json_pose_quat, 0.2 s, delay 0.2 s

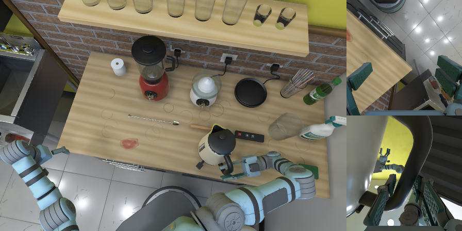R 106 -354 1079, 36 93 3, -89 36 -28, 33. L 553 211 1122, 0 0 -100, 0 100 0, 120. Camera 177 -128 2026, 27 -19 -94, -57 -82 0
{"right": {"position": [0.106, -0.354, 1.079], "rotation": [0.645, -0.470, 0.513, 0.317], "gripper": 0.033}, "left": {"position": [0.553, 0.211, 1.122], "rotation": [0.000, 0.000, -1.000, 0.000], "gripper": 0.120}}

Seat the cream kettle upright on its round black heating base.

{"right": {"position": [0.118, -0.421, 1.102], "rotation": [0.676, -0.436, 0.539, 0.251], "gripper": 0.000}, "left": {"position": [0.552, 0.212, 1.122]}}
